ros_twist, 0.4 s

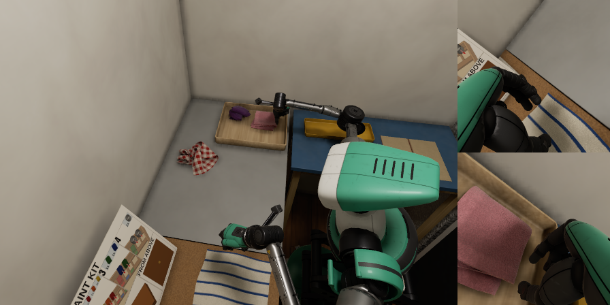R 393 -617 865, -7 0 -100, -8 -100 0, 15, tips 15 26 124, 15 68 125, 6 44 74, -10 40 66, -21 39 59. L 478 145 950, 0 -1 -100, -94 34 0, 40, tips 14 -19 125, 23 -74 125, 6 -74 125, -10 -40 66, -21 -39 60. Base. Camera 415 575 1861, 14 -67 -73, -98 -20 0

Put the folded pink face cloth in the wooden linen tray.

right_twist: {linear: {x: 0.006, y: 0.008, z: -0.043}, angular: {x: -0.12, y: -0.01, z: 0.03}}
right_gripper: {position: 0.015}
right_thumb: {thumb_x: 0.000, thumb_y: 0.000, thumb_z: 0.000}
right_index: {index_x: 0.000, index_y: 0.000, index_z: 0.000}
right_middle: {middle_x: 0.000, middle_y: 0.000, middle_z: 0.000}
right_ring: {ring_x: 0.000, ring_y: 0.000, ring_z: 0.000}
right_little: {little_x: 0.000, little_y: 0.000, little_z: 0.000}
left_twist: {linear: {x: 0.000, y: 0.000, z: 0.000}, angular: {x: 0.00, y: 0.00, z: 0.00}}
left_gripper: {position: 0.040}
left_thumb: {thumb_x: 0.000, thumb_y: 0.000, thumb_z: 0.000}
left_index: {index_x: 0.000, index_y: 0.000, index_z: 0.000}
left_middle: {middle_x: 0.000, middle_y: 0.000, middle_z: 0.000}
left_ring: {ring_x: 0.000, ring_y: 0.000, ring_z: 0.000}
left_little: {little_x: 0.000, little_y: 0.000, little_z: 0.000}
cmd_vel: {linear: {x: 0.000, y: 0.000}, angular: {z: 0.000}}
